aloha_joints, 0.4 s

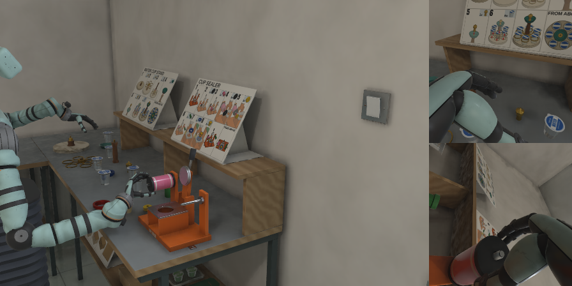R joints 5 26 9 98 -49 41 3, 535 -318 149, 100 -1 0, 1 80 61, 63, tips 13 1 105, 18 77 105, 3 77 105. L joints 26 71 -7 136 66 -88 137, 490 264 253, 46 -54 -70, -77 -64 0, 76, tips 13 5 104, 18 -83 106, 3 -84 105. Torso joints 228. Base. Camera -50 -1712 731, 51 81 -27, 85 -53 0
[0.455, 1.238, -0.127, 2.377, 1.161, -1.542, 2.393, 0.95, 0.013, 0.005, 0.104, 0.018, -0.083, 0.106, 0.003, -0.084, 0.105, 0.092, 0.445, 0.160, 1.709, -0.847, 0.715, 0.059, 0.78, 0.013, 0.001, 0.105, 0.018, 0.077, 0.105, 0.003, 0.077, 0.105, 0.228, 0.000, 0.000, 0.000]

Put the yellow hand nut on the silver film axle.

[0.455, 1.238, -0.127, 2.378, 1.161, -1.541, 2.393, 0.95, 0.013, 0.005, 0.104, 0.018, -0.083, 0.106, 0.003, -0.084, 0.105, 0.076, 0.445, 0.162, 1.727, -0.846, 0.712, 0.062, 0.95, 0.013, -0.005, 0.105, 0.018, 0.084, 0.105, 0.003, 0.084, 0.105, 0.228, 0.000, 0.000, 0.000]
